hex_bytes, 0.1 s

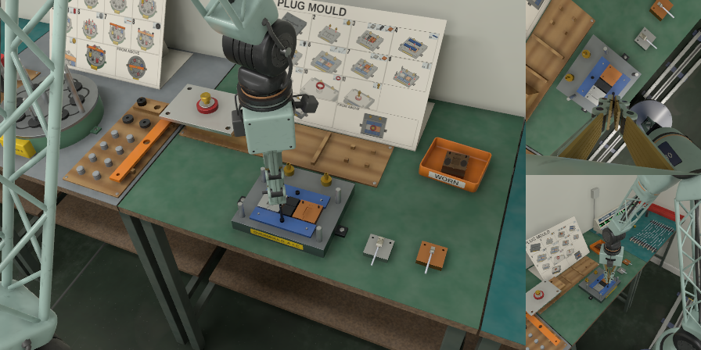R -44 767 696, 0 100 0, 8 0 -100, 3. Base. Camera 1672, -7 72 70, 100 9 0

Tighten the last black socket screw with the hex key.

8047F87FF7FB7F89D4FFF800800800
